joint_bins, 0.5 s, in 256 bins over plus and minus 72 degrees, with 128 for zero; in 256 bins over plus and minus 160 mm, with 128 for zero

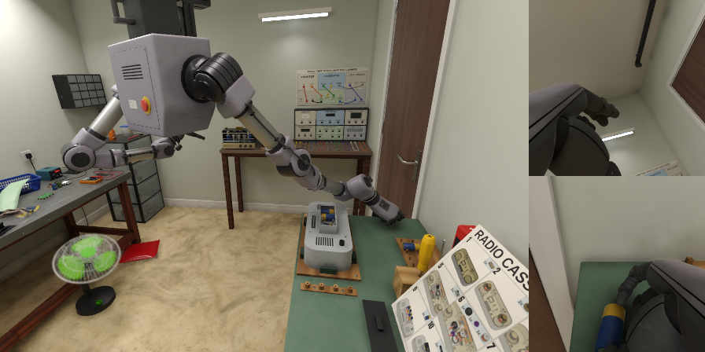R joints 31 16 28 -29 -32 110, 606 -523 15, 46 11 -88, 12 -99 -6, 27, tips 15 18 109, 24 75 109, 5 44 68, -11 40 60, -27 37 55. L joints -52 10 140 10 30 0, 311 270 381, 98 -14 -16, -17 -4 -98, 96, tips 15 12 123, 26 -105 124, 5 -106 125, -16 -106 122, -40 -102 103. Torso joints 587. Base. Camera -431 -802 590, 69 63 -35, 67 -74 -4

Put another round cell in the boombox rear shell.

122 129 146 139 117 116 32 128 128 128 128 128 128 128 128 126 128 129 126 128 129 127 128 128 128 128 128 128 255 128 128 128 128 128 128 128 128 128 128 128 128 128 128 128 128 128 128 128
